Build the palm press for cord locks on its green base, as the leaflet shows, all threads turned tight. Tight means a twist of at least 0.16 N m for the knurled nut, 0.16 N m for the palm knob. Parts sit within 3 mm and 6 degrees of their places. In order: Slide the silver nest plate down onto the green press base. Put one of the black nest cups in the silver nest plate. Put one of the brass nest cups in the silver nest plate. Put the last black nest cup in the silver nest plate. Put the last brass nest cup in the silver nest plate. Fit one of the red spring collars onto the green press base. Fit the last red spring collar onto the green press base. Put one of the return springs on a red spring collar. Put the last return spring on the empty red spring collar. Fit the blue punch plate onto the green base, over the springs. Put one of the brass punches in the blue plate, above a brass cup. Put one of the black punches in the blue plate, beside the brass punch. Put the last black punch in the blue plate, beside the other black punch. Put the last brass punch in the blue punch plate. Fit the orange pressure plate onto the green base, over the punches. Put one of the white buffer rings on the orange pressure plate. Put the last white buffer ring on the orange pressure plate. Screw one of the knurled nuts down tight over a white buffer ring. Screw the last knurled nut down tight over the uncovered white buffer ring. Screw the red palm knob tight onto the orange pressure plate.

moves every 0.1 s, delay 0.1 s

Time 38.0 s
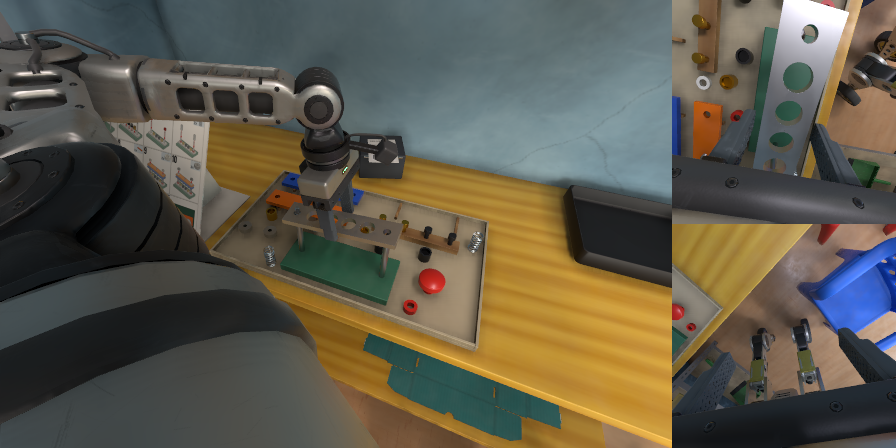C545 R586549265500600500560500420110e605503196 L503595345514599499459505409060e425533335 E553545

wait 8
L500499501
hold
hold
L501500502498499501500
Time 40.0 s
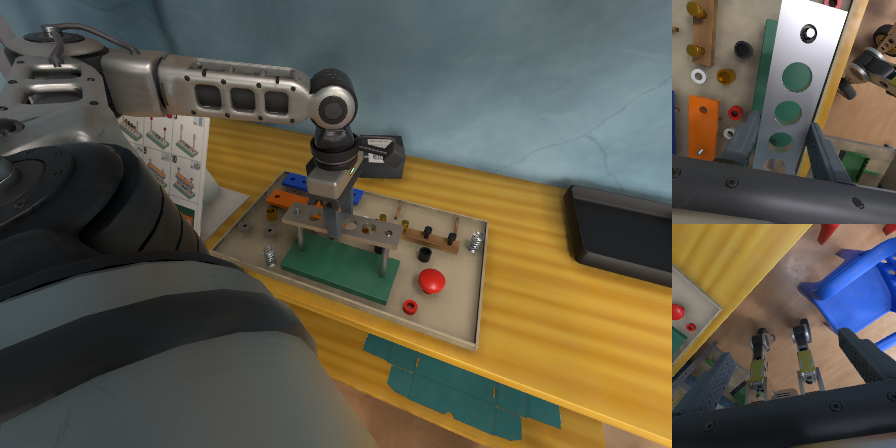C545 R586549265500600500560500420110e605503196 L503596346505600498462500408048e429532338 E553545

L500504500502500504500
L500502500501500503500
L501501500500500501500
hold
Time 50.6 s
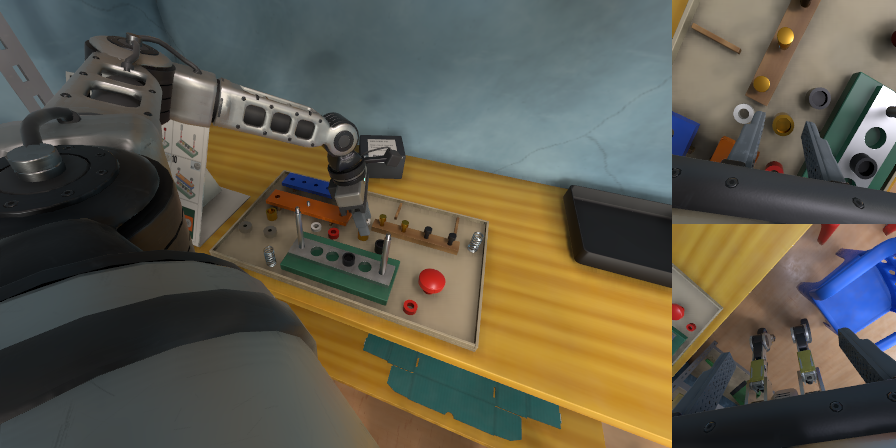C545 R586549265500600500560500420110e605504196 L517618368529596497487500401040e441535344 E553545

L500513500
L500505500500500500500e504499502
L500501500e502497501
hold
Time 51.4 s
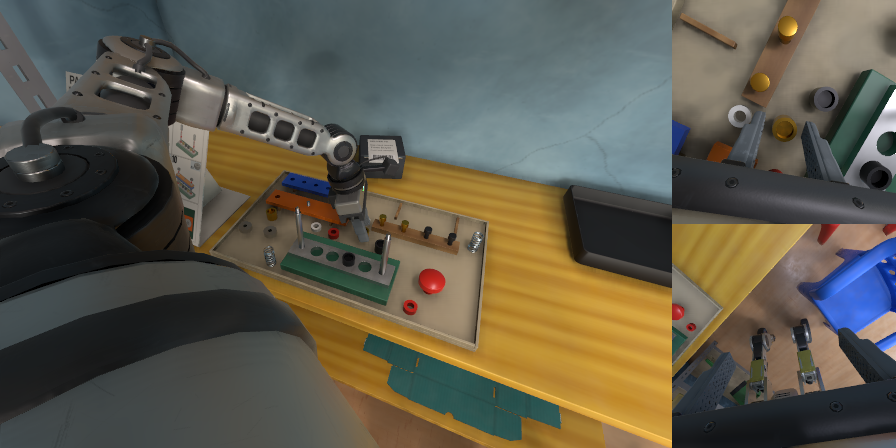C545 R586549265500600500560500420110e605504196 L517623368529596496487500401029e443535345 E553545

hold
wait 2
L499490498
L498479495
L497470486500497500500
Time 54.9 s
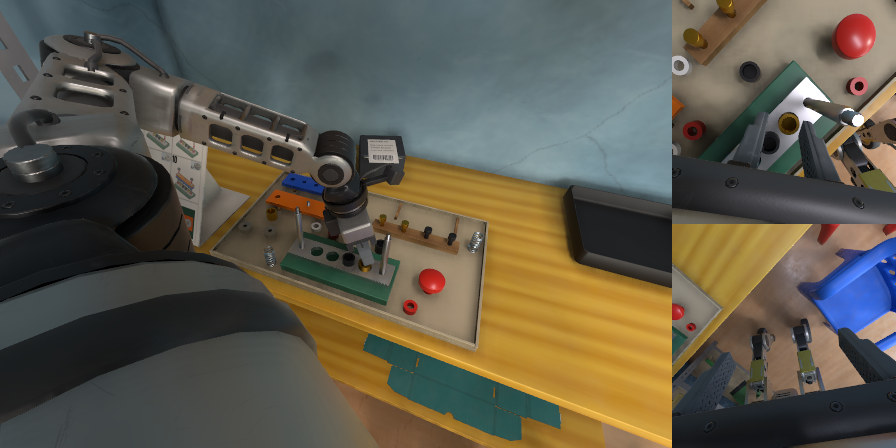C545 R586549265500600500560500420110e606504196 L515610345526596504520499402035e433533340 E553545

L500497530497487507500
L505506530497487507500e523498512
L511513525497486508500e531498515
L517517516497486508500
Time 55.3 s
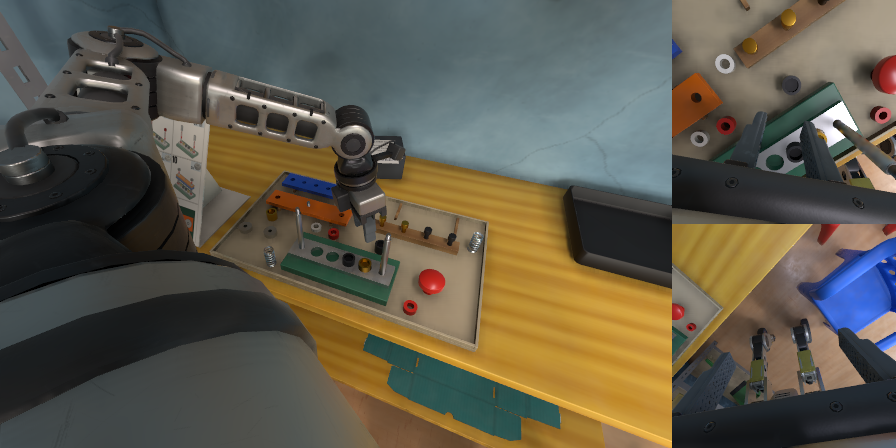C545 R586549265500600500560500420110e606504196 L516610357514599504539498408037e439533343 E553545

L521518507497487507503
L517516498498487507500
L511512494498488507500
L506506496499492504500
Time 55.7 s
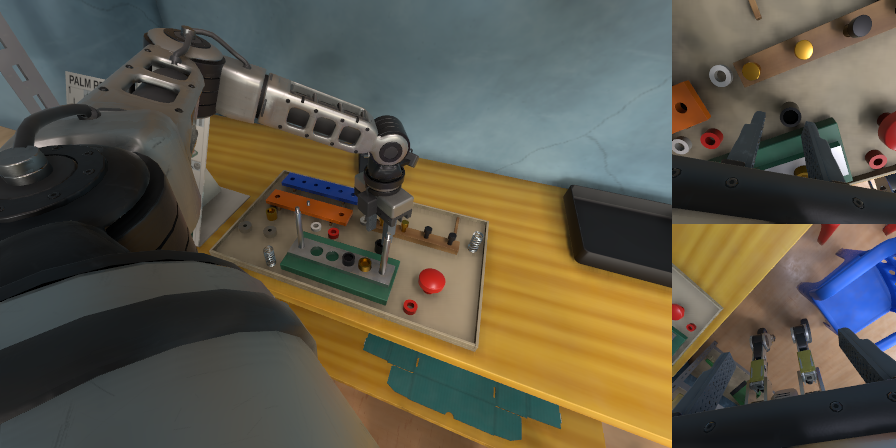C545 R586548265500600500560500420110e605503196 L524617359502600501557500418040e455534349 E553545

hold
L500500499
hold
hold
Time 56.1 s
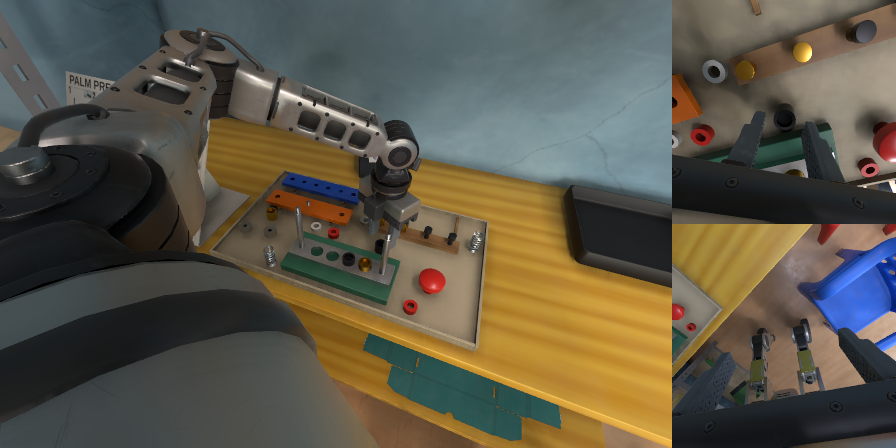C545 R586548265500600500560500420110e605503196 L525618358500600501561501421040e459535349 E553545

hold
L500509500499500500500
L500516500
L500513500
hold
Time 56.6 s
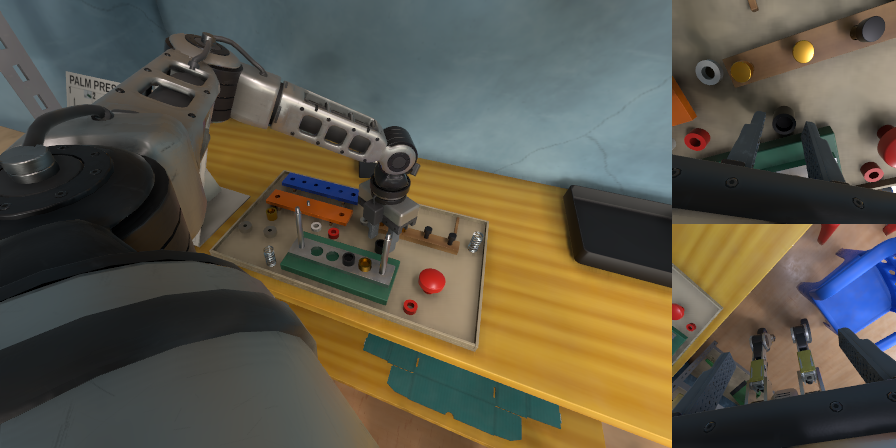C545 R586548265500600500560500420110e605503196 L525622358500600500561500421040e460536350 E553545

L500501500
L500500500500500500475
hold
L500500500
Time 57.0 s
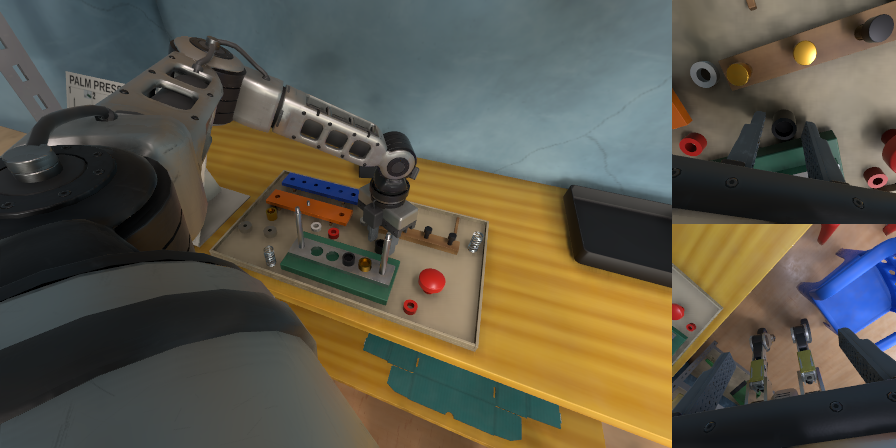C545 R586548265500600500560500420110e605503196 L525623358500600500561500421030e460536350 E553545

hold
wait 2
L497491501
L493482502500501500500
L482477502500507500500
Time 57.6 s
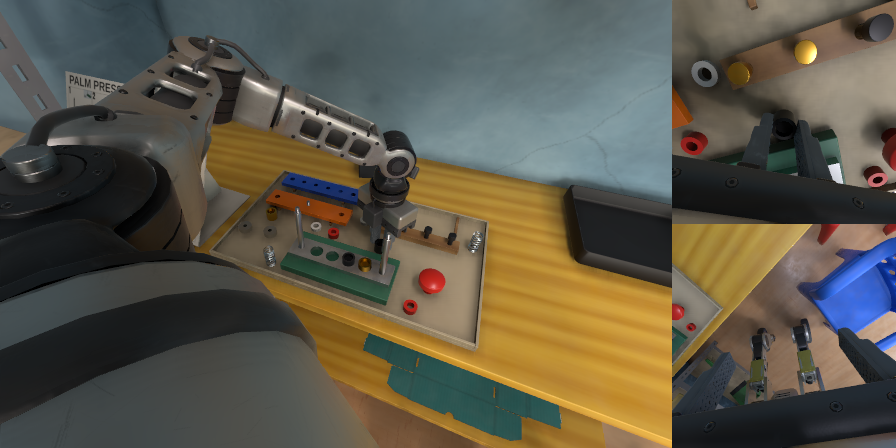C545 R586549265500600500560500420110e605503196 L524622358500600500561500421024e459536349 E553545

L471479502500514500500
L463485498500517500500
L461491491500517500500
L463494483500517501500
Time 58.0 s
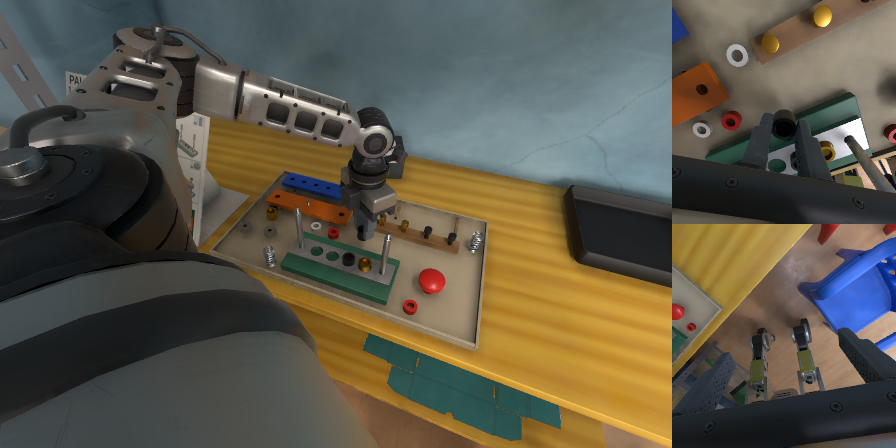C545 R586548265500600500560500420110e605503196 L513613359500600500546500411024e446533346 E553545

L469497477500517501500
L481503479500517500500
L493508484500516500500
L499507491499510500500
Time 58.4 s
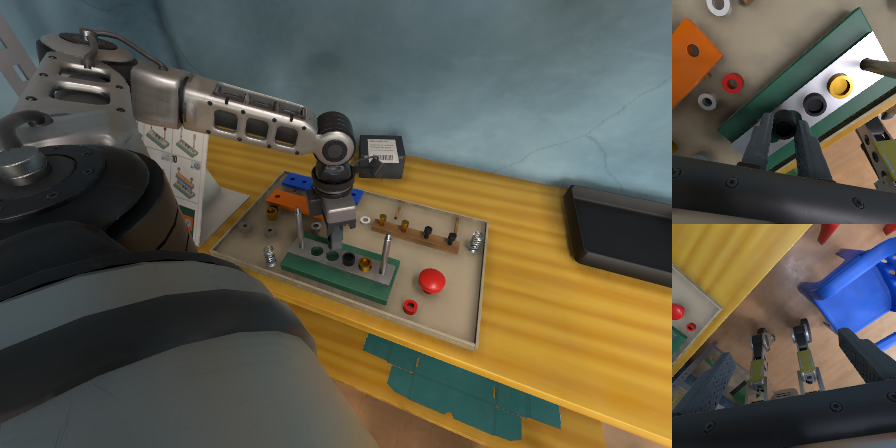C545 R586548265500600500560500420110e606504196 L500612350500600500522500402024e432533340 E553545

hold
hold
hold
L500503501
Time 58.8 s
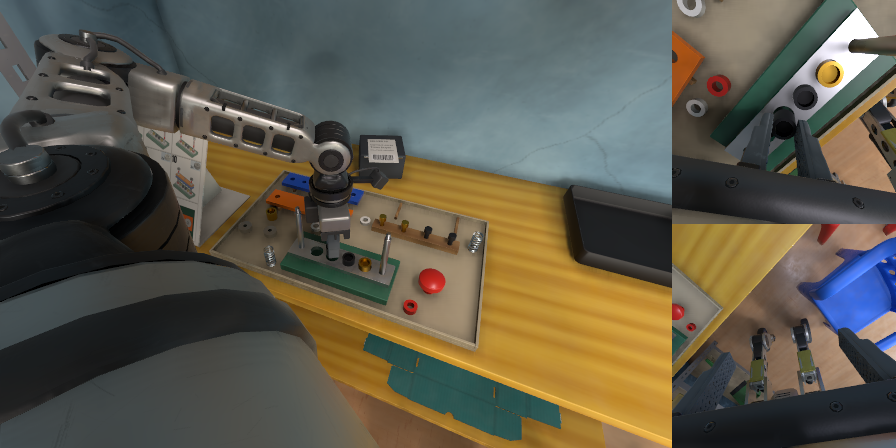C545 R586548265500600500560500420110e605503196 L499614348500600499513499401024e432533340 E553545

L500507501
L500509500500500501500
L500508500
L500505500
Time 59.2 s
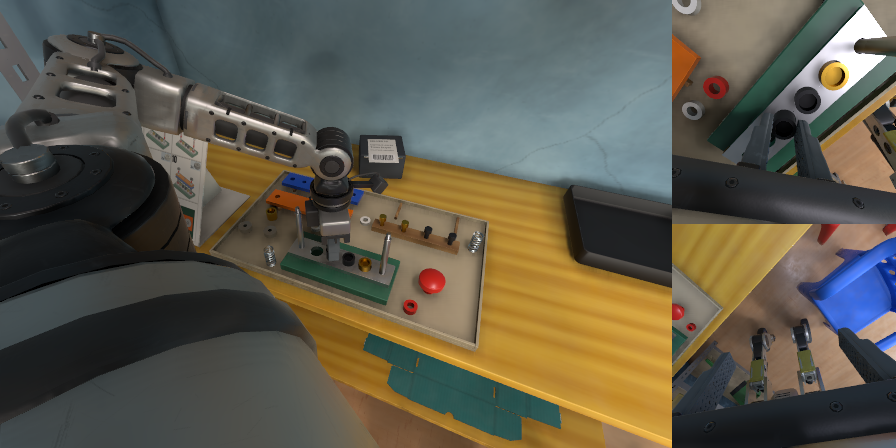C545 R586548265500600500560500420110e605503196 L499617348500600499513500401024e433533341 E553545

hold
hold
hold
L500502500
L500504500500500500510
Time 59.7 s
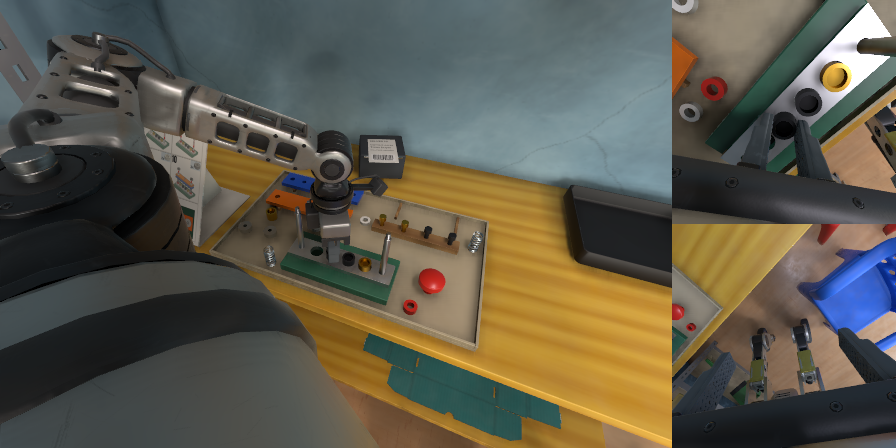C545 R586548265500600500560500420110e605503196 L499617348500600500513500401024e434534341 E553545

hold
hold
hold
L500498500
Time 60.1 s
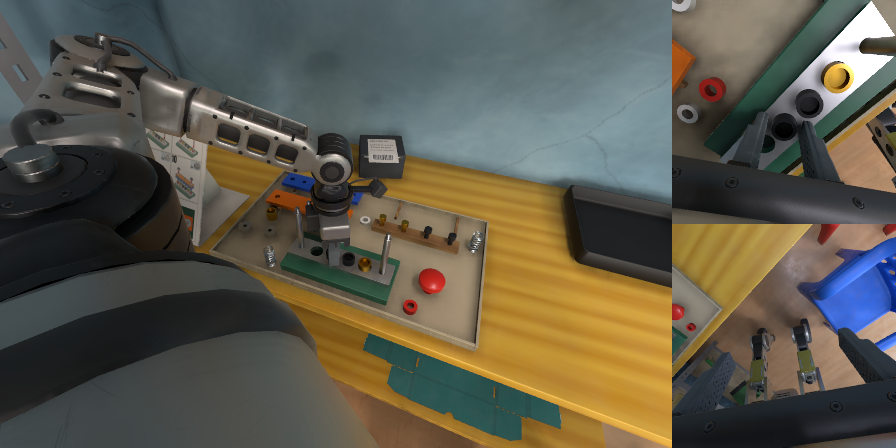C545 R586548265500600500560500420110e605503196 L499618348499600499513500401034e434534341 E553545

L500487502
L499477506500499500500
L490478520500494502500
L480484535499489503503
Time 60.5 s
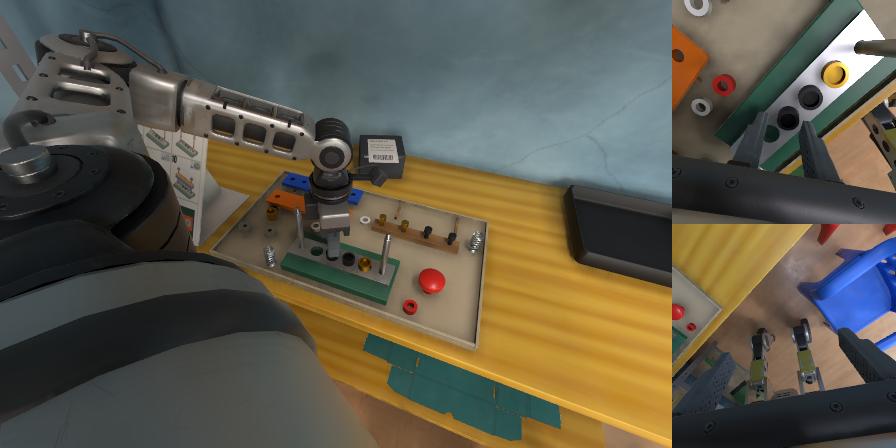C545 R586548265500600500560500420110e605503196 L499612350499600500515500401034e432533340 E553545

L470493541498486503500
L464500541499486504500
L461504538499487504500
L460507536499487504500
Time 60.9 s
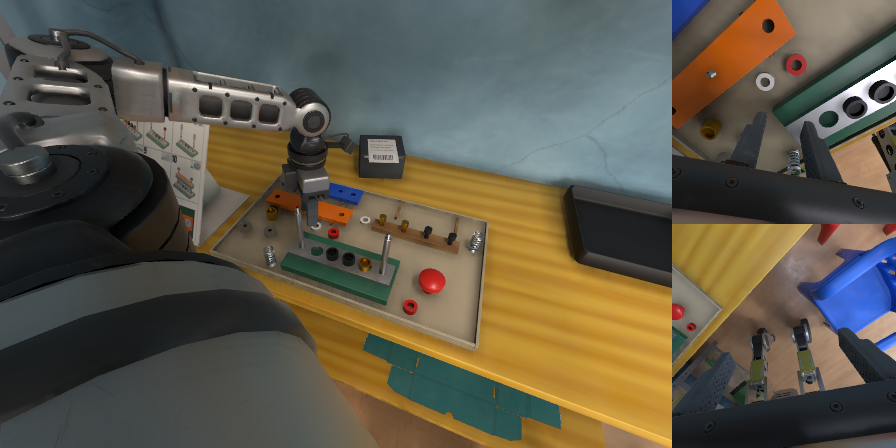C545 R586548265500600500560500420110e605503196 L485609368494600497534499406037e428532337 E553545

L458510533499486504500
L458513529499486504503
L466515520499487504500
L476516512499488504500
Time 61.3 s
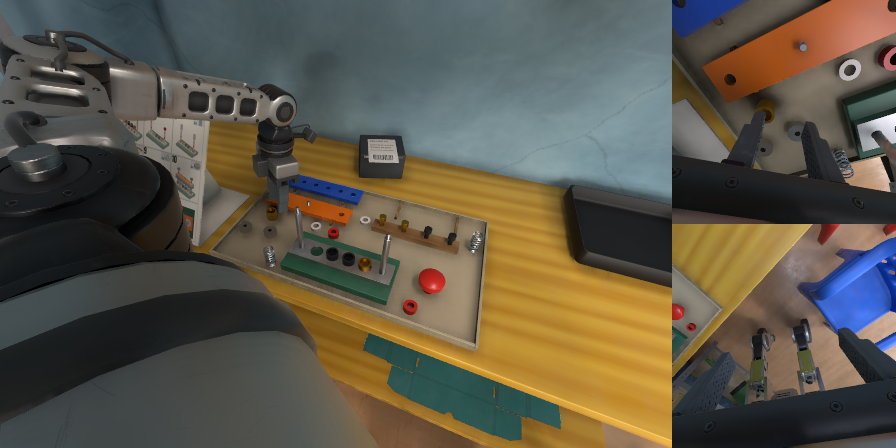C545 R586548265500600500560500420110e605503196 L467614381490599493554499416040e427532336 E553545

L488510506499493503500
L497503502500497501500
L500500500
hold
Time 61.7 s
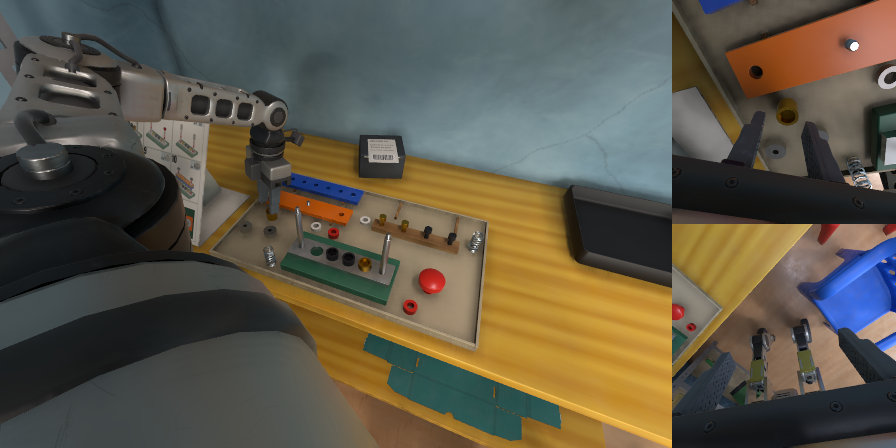C545 R586548265500600500560500420110e605503196 L462618383488599490561500421040e428533338 E553545

L500501499
L501508498500501500500
L501515498
L501512499
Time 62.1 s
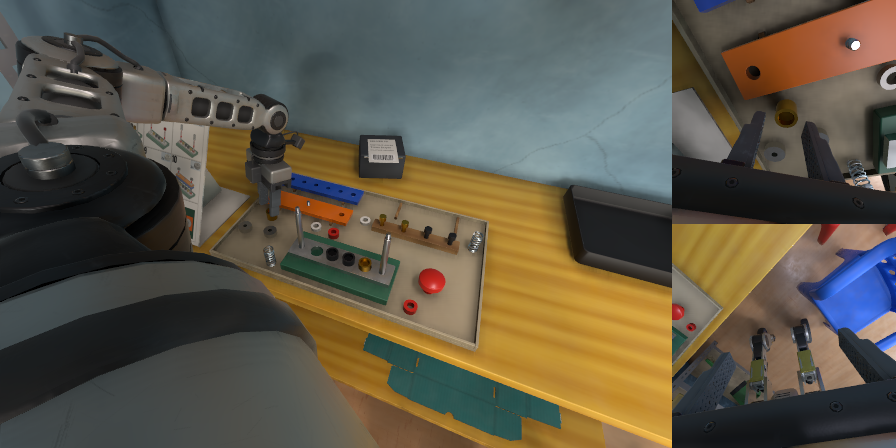C545 R586548265500600500560500420110e605503196 L462620383488599491561500421040e429533338 E553545

L500505500
hold
hold
L500500500500500500475
hold
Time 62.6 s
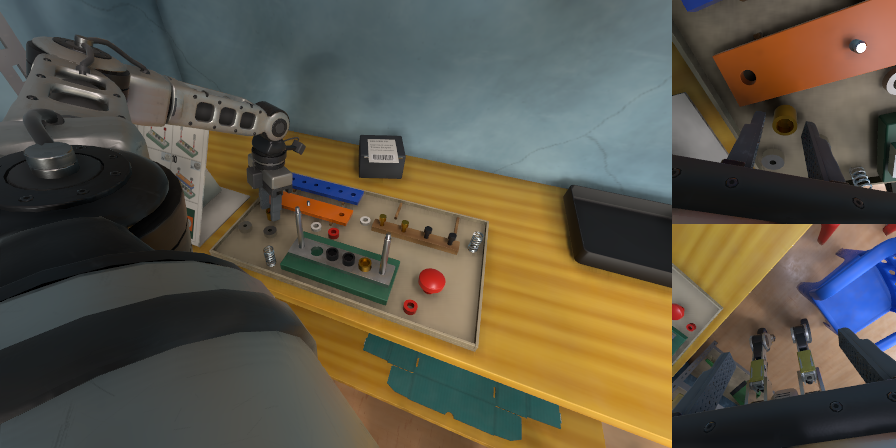C545 R586548265500600500560500420110e605503196 L463623383488599491561500420040e430534339 E553545

L500501500
hold
hold
hold
L503490500
